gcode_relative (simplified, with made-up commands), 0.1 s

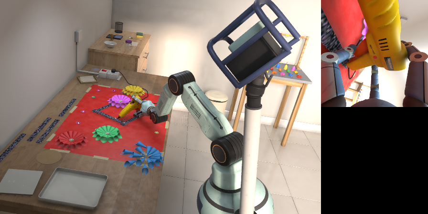R 431 -618 832, 55 -82 -17, -12 -28 95, 73, tips 0 -54 147, 58 31 148, -12 8 145. Base. Camera 218 1137 1722, 4 -89 -45, -99 -11 13

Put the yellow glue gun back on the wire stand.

G91 G1 X-0.4 Y0.5 Z-0.2 A0.0 B0.0 C0.0 S58.5
